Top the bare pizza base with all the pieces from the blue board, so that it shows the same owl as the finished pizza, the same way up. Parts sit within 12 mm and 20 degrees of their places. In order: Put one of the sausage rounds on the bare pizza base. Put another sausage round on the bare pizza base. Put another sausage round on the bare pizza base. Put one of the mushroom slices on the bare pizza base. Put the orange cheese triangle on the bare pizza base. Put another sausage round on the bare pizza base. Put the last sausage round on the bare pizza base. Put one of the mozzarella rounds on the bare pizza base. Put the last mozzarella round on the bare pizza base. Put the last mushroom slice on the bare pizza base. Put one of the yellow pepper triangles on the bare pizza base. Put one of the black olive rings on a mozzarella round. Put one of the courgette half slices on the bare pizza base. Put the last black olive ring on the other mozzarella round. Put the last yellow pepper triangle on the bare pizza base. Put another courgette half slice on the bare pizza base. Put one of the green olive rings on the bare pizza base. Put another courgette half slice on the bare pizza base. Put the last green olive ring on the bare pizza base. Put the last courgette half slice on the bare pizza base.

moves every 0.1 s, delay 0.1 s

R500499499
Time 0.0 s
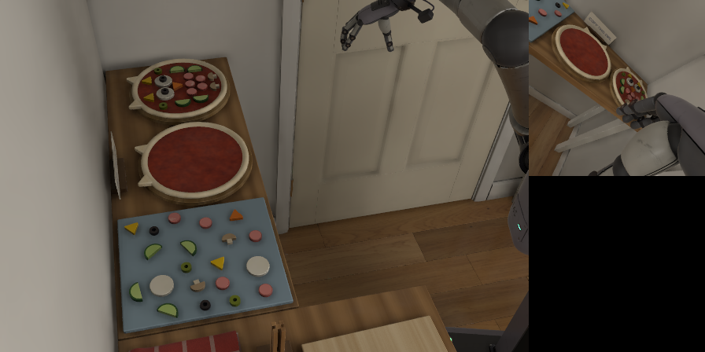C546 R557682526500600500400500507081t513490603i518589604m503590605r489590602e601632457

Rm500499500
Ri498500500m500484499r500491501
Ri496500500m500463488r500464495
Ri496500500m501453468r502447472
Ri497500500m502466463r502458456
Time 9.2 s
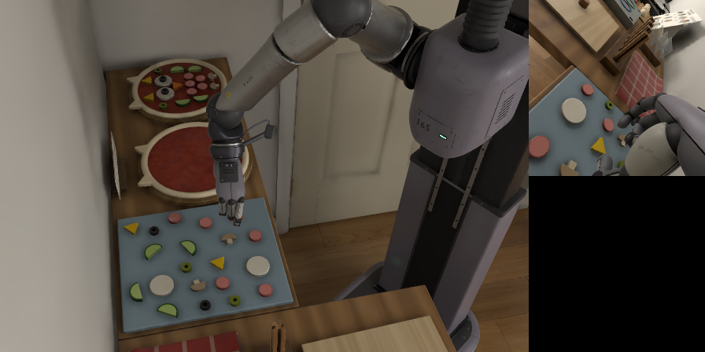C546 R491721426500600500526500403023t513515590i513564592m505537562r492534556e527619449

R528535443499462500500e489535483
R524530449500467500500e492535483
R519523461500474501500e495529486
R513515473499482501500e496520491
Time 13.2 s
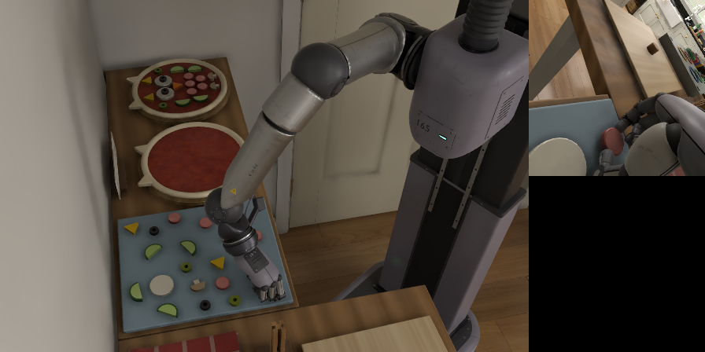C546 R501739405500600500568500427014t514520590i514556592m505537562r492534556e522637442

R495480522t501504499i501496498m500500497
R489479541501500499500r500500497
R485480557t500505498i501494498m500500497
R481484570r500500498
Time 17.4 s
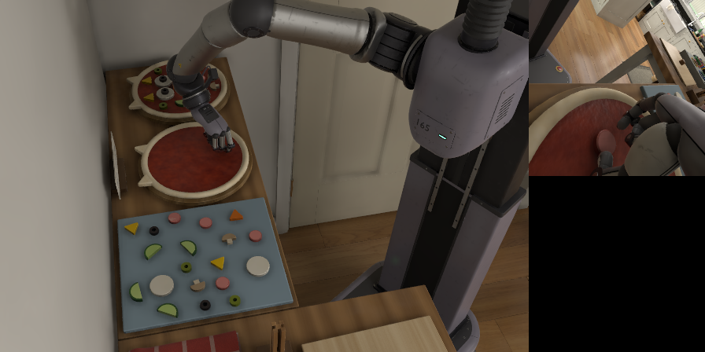C546 R474735501500600500568500427019t514517590i514562591m505537562r492534555e497636486

R516486454
R521491441
R524496433e518482465
R525498430e519484466
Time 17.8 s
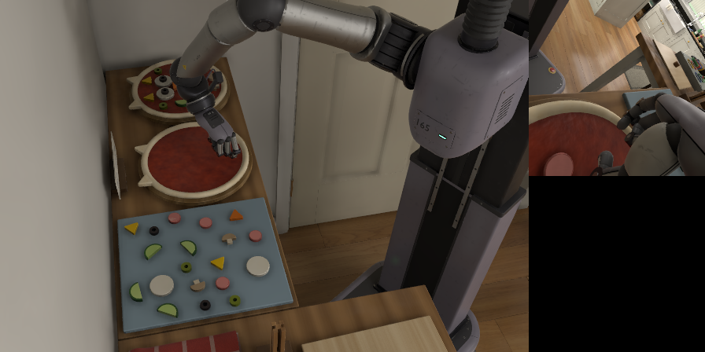C546 R480730483500600501569501427019t514518590i514562591m505537562r492534555e502629476

R525499429
R525499429
R526500429
R525500432
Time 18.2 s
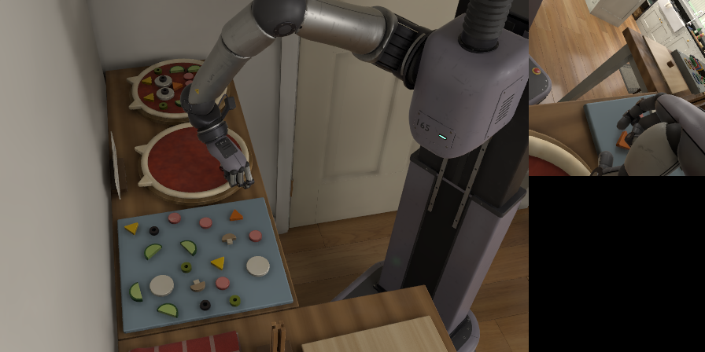C546 R487730462500600501568501427019t514518590i514562591m505537562r492534555e509625464

R523501439
R518504450
R514509464
R509510477e501507493
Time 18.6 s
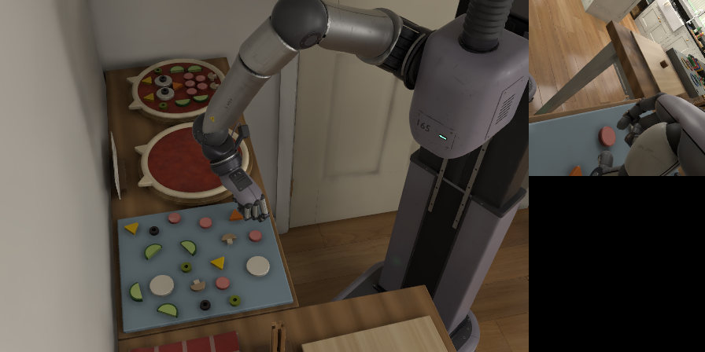C546 R494731442500600501569501427019t514518590i514562591m505537562r492534555e515625455

R505508489
R502503496
hold
hold
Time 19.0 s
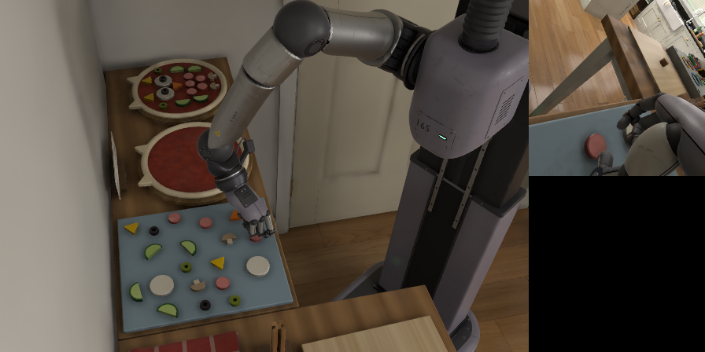C546 R496734438500600501569500427019t514518590i514562591m505537562r492534555e515627455

R501505500
R501512500
R501517500
R501517500
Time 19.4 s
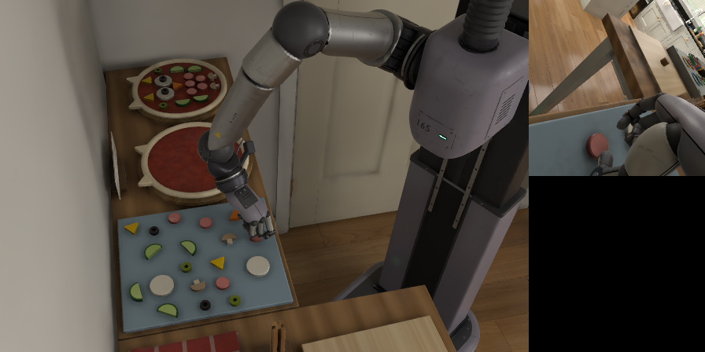C546 R496736438500600500568500427019t514518590i514562591m505537562r492534555e513629455

R501514500
R501509499
R501505500
hold
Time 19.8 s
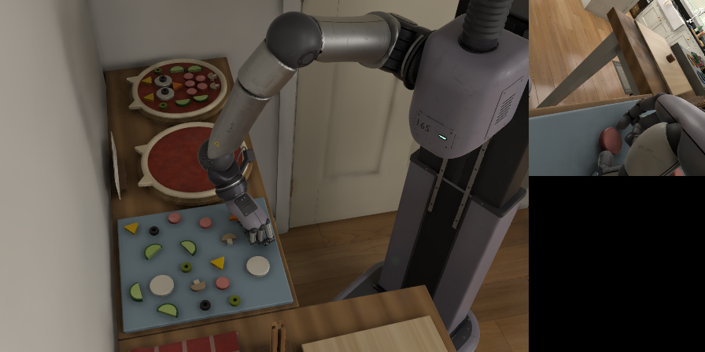C546 R496741438500600500569500427019t514518590i514562591m505537562r492534555e512632454

R501500500
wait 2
Rt500505500i500495500
hold
Ri500495500
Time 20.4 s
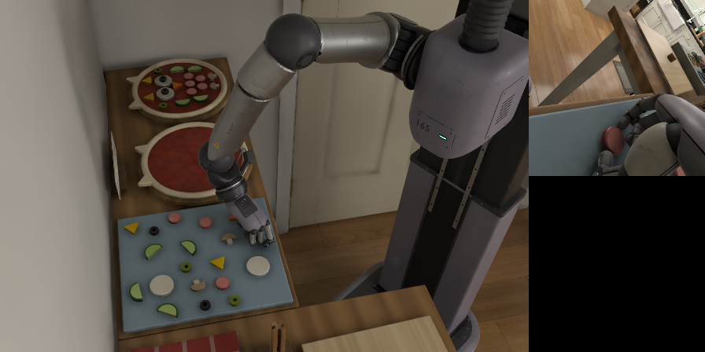C546 R496741438500600500568500427014t514521590i514558591m505537562r492534555e512632454

Rt500499500i500499500
Rt500499500i501498499
Rt500503499i501496498m500500497r500500498
R501498500i501495498
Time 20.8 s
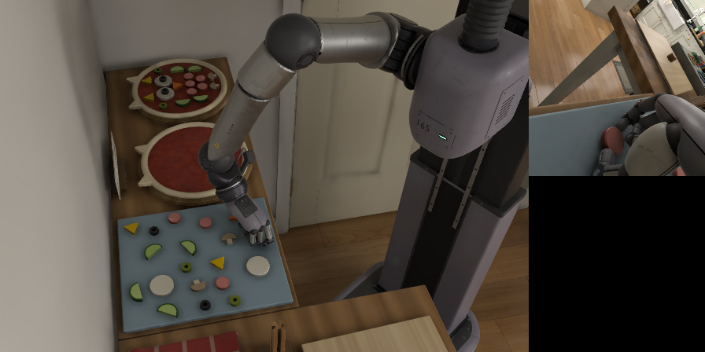C546 R496741438500600500568500427014t514520590i515557591m505537561r492534555e512632454

R501496500t500506499i500495499r500500497
R501493500m500500497
R501489500t501506498i501495499r500500498
R499485504i501494498m500500497r500500498
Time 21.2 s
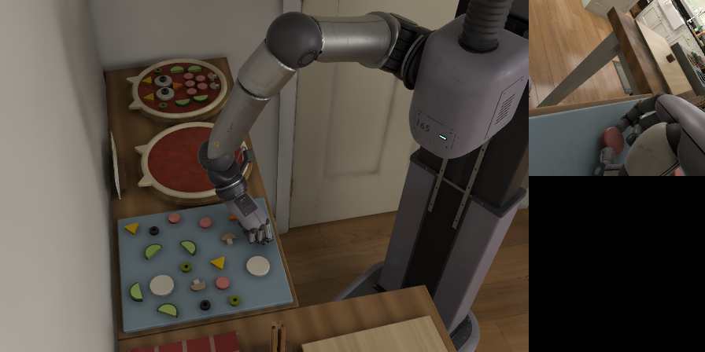C546 R496740438500600500568500427012t514522590i514556591m505537557r492534552e513631454

R495482512r500500498
R489480525m500500498r500500498
R481479541
R475482553m500500498r500501498
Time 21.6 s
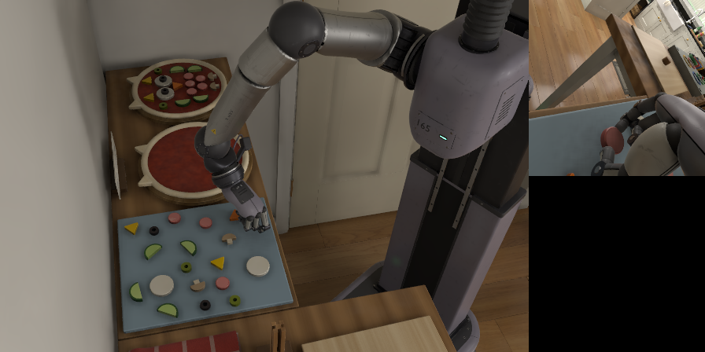C546 R491732447500600500568500427012t515522590i514556591m505537555r492534549e512627458

R472488561e481499532
R470494564
R470497565m500501499r500501499
R470499565
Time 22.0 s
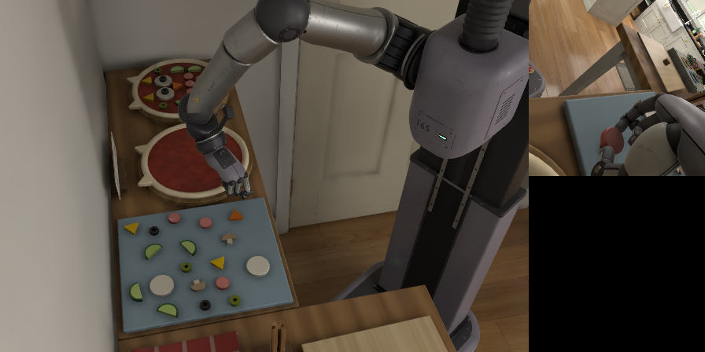C546 R481730469500600500568500427012t515522590i514556591m505538553r492535548e506628468

R470499565
R472500561
R474500556
R480504546
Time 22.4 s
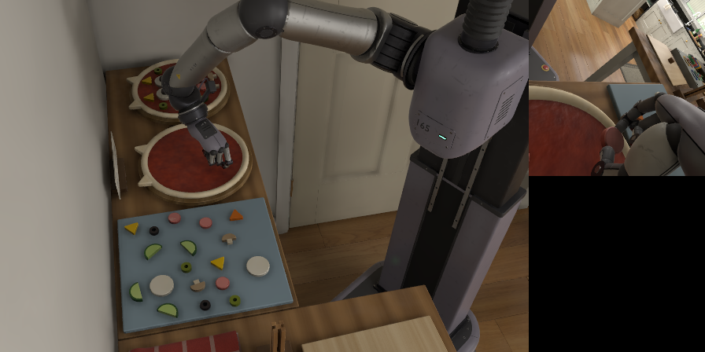C546 R472730487500600500568500427012t515522590i514556591m505538553r492536547e499634479

R485509533
R491512520e492516517
R496513509
R499513503
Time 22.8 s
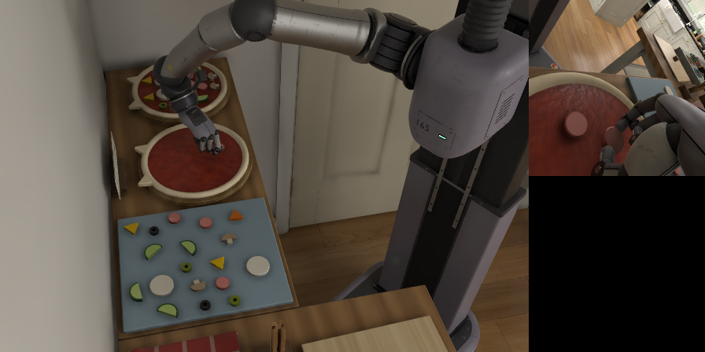C546 R467735496500600500569500427012t515522590i514556591m505538553r492536547e496640486

R501512500
R501510499
R501508499
R501505500
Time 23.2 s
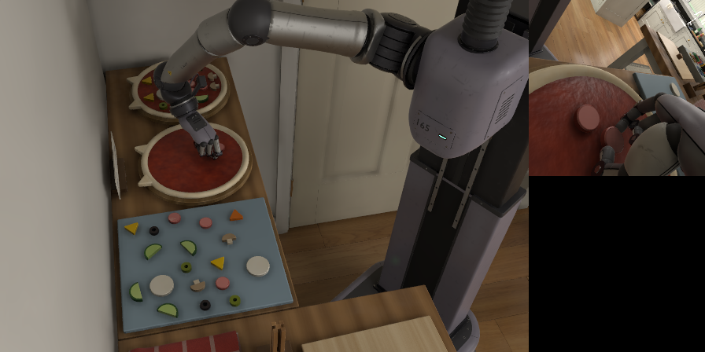C546 R467738496500600500569500427012t515522590i514556591m505538553r492536547e495643486

hold
hold
hold
Rt500504499i501495499
Rt500501500i500498500
